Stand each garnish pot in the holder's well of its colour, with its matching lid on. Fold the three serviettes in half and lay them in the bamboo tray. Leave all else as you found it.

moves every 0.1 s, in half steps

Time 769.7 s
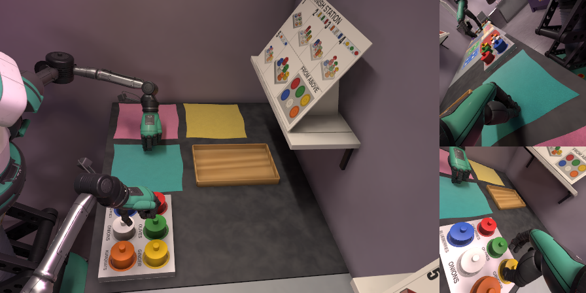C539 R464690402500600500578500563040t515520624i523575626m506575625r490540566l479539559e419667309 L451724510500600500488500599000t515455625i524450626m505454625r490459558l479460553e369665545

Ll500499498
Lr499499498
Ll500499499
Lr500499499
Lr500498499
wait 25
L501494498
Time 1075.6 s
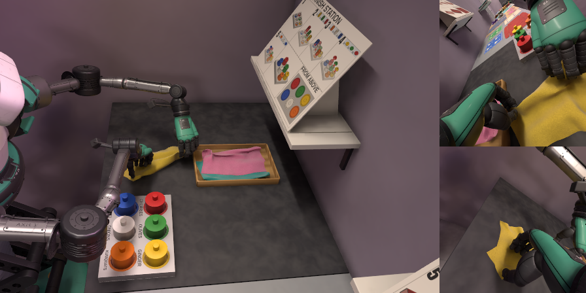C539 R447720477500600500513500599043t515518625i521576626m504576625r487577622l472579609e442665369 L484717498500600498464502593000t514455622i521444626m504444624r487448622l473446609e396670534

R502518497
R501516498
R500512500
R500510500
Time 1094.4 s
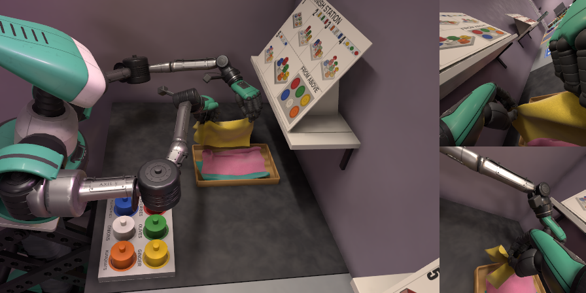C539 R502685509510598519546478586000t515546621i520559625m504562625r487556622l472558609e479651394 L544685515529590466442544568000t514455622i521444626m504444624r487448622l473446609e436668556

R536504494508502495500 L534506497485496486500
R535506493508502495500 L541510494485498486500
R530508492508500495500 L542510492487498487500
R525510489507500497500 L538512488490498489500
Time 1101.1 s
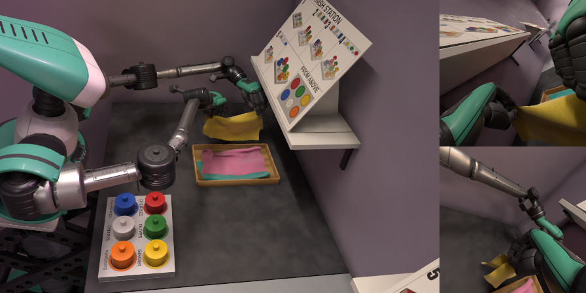C539 R510691528513597523546474585000t516547621i520558625m504559624r487555622l472557609e475655414 L552689533538582457447557562000t515455622i521444626m504444624r487448622l473446609e443670550

hold
hold
hold
hold
R497494493499498502500 L500498493
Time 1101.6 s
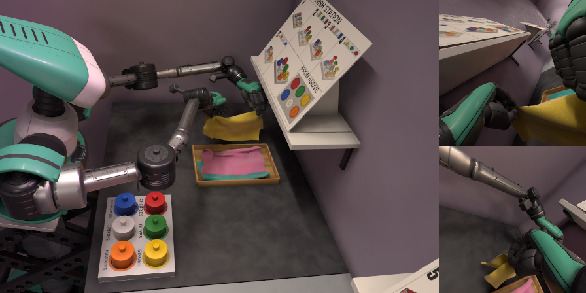C539 R510691528513597523546474585000t516547621i520558625m504559624r487555622l472557609e475655414 L552689533538582457447557562000t515455622i521444626m504444624r487448622l473446609e444670550

R497486486496496502500 L501496487498502499500
R497480477493494503500 L502494480
R496480472493492503500e506478478 L503492476498502499500
R495484469493492503500e507472474 L502494473
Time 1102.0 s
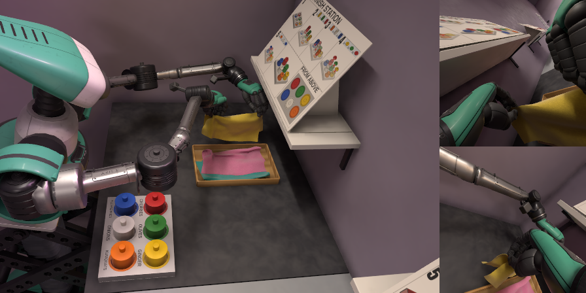C539 R509688523510598520542478588000t516547621i520558625m504559624r487555622l472557609e476652411 L553688528538581455448558562000t515455622i521444626m504444624r487448621l473446609e444670549

R493488468493492503500e507480474 L503494472498502499500
R495494466493492503500e507488476 L503498472498502499500
R497498466493494503500m500497499e507496474 L505498473498502499500
R497498466493494503500 L505500473499502497500
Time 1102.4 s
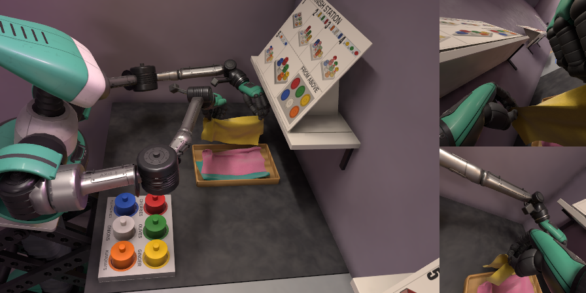C539 R508687516507599515539483591000t515547621i520558625m504559624r487555622l472557609e477649405 L553687523537581454449559562000t515455622i521444626m504444624r487448622l473446609e444671549

R496498467493494503500 L505500473499502497500
R498498473 L504500477
R498498480 L503500483
R497500489499498502500 L501500491498500499500
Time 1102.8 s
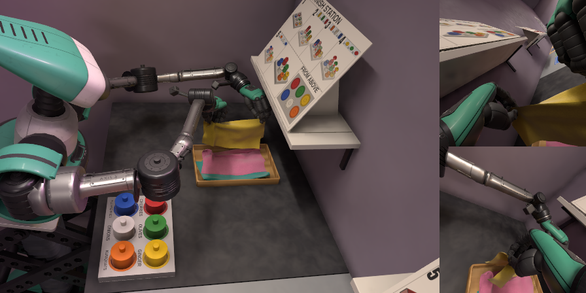C539 R508687511506599513536485592000t515547621i520558625m504559624r487556622l472557609e478649400 L554688518538580454450560563000t515455622i521444626m504444624r487448622l473446609e444672548

R498500496
hold
hold
hold
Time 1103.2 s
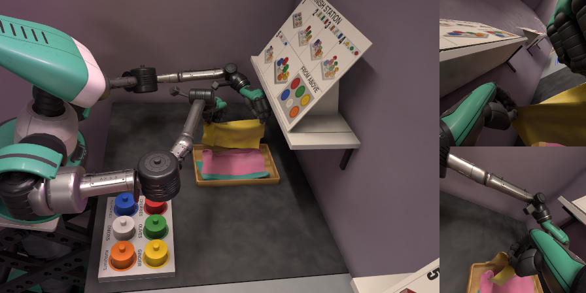C539 R507687511505599513536486592000t515547621i520558625m504559624r487556622l472557609e478649400 L554688518538580453450561562000t515455622i521444626m504444624r487448622l473446609e444673548

hold
hold
hold
R502500489500502500500 L501500494502500501500
R503502479 L501500487
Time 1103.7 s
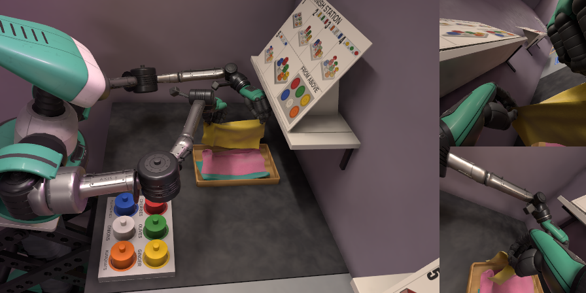C539 R508687510505599513536486592000t515547621i520558625m504559624r487556622l472557609e478649399 L554688518538580453450560563000t515455622i521444626m504444624r487448622l473446609e444673548

R506504475500502500500 L500498484502500501500
R504508477500502500500 L500500488
R504510481 L500500493
R505510484500502500500 L501502494
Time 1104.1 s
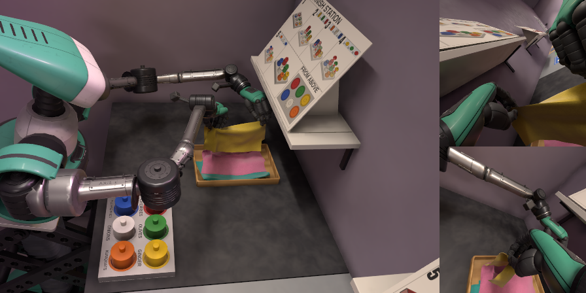C539 R509689505505599513537486592000t515547621i520558625m504559624r487556622l472557609e479650395 L554688515537580454450559563000t515455622i521444626m504444624r487448621l473446609e444673548

R503514488
R502518489 L501502498502500501500
R501520491 L500502500
R500520496 L499502502500500500500
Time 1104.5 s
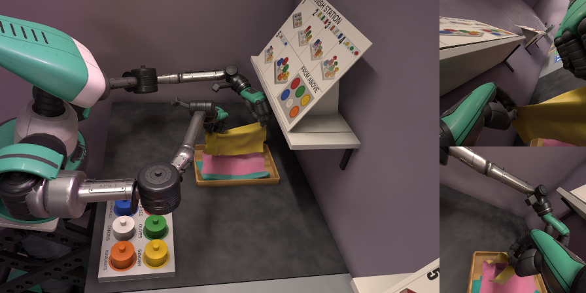C539 R509692503505599513538486592000t515547621i520558625m504559624r487556622l472557609e479651393 L554689515537581454450559563000t515455622i521444626m504444624r487448622l473446609e444673548

R499518502 L498504503
R497516512 L499504506
R496512523 L499504509
R494510529 L498504511502500501500
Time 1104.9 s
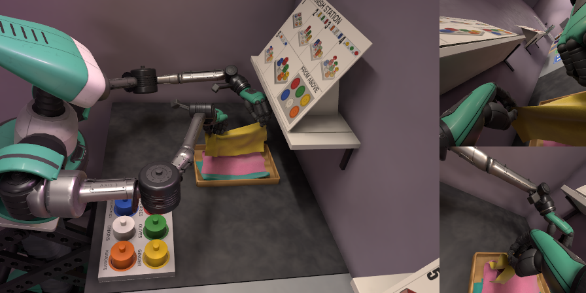C539 R509696506505599513538486592000t515547621i520558625m504559624r487556622l472557609e479653395 L554690516537581454450559563000t515455622i521444626m504444624r487448621l473446609e444673548

R495510532 L498504511
R494510529 L499504509503500502500
R495512525 L500506504
R497512521 L500508500502500504500
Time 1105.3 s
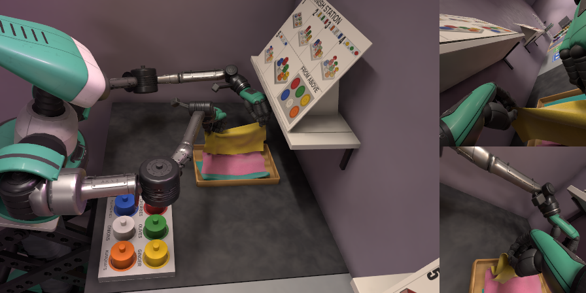C539 R508698512505599513538486592000t515547621i520558625m504559624r487556622l472557609e478654400 L554691518536582456449557564000t514455622i521444626m504444624r487448622l473446609e444673548

R496514519 L501510498502500504500
R498514515 L501508498503500502500
L500506500503500502500
hold
